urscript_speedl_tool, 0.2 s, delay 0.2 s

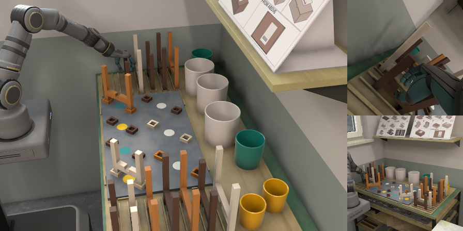R -213 847 1500, 15 99 2, 97 -15 18, 24, tips 13 20 105, 20 57 105, 5 58 105. Base. Camera 929, 0 59 81, 100 1 0

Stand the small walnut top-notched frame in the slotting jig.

speedl(in_tool([0.000, -0.005, 0.027, 0.00, 0.00, 0.00]), a=5)
rq_move(177)
set_thumb([0.000, 0.000, 0.000])
set_index([0.000, 0.000, 0.000])
set_middle([0.000, 0.000, 0.000])
set_base([0.000, 0.000, 0.00])
